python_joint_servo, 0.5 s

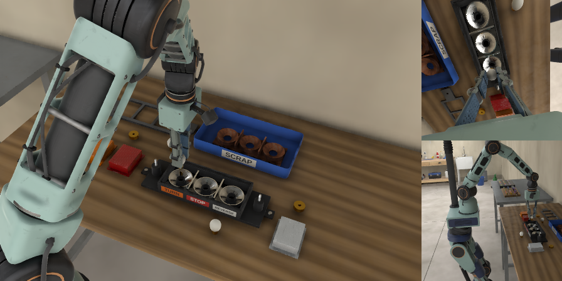R joints 30 30 34 111 -22 45 -73, 481 -17 966, 0 1 -100, -100 1 0, 23. Torso joints 397. Base. Camera -139 -317 1660, 69 25 -68, 38 -93 4
arm.servo_j([0.529, 0.527, 0.599, 1.942, -0.391, 0.788, -1.270])
arm.gripper.move(0.023)
torso.move(0.397)
base.move(0.000, 0.000, 0.000)

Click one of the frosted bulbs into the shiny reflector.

arm.servo_j([0.497, 0.579, 0.558, 1.959, -0.438, 0.723, -1.235])
arm.gripper.move(0.000)
